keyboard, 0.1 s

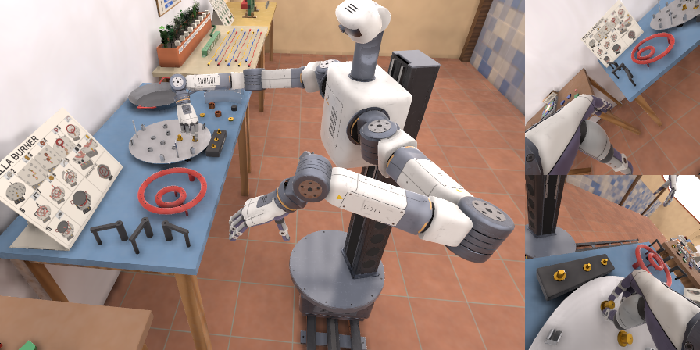R -297 768 1229, 0 100 0, 41 0 -91, 5, tips 15 33 124, 16 62 125, 7 45 69, -10 42 62, -21 41 56. L -7 597 526, 0 100 0, 98 0 -20, 96, tips 15 12 123, 21 -106 124, 4 -106 125, -13 -107 122, -28 -104 102. Base. Camera 819, 0 63 78, 100 1 0

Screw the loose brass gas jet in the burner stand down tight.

R> z5 thumb -2 0 0
